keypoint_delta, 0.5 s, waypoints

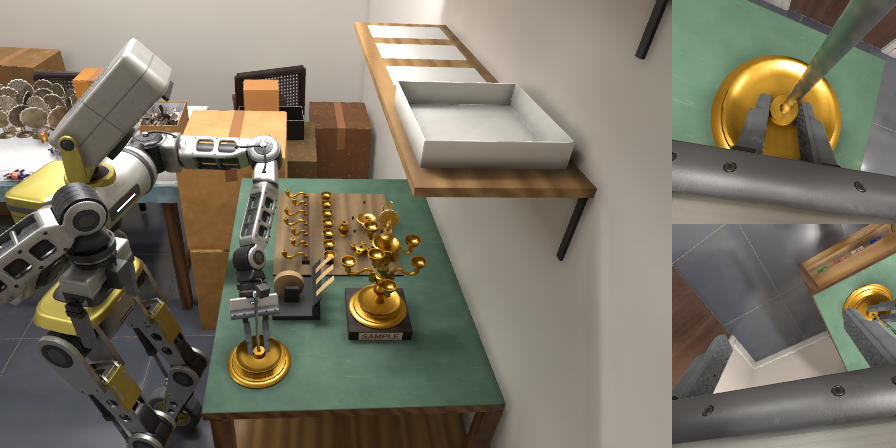R -342 618 582, 0 100 0, 21 0 98, 110. L -137 919 774, 16 74 -65, -97 0 -23, 27. Base. Camera 966, 3 58 81, 100 -5 0

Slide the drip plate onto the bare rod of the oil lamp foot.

R500500500 L502500500487500498513500504 B500500500
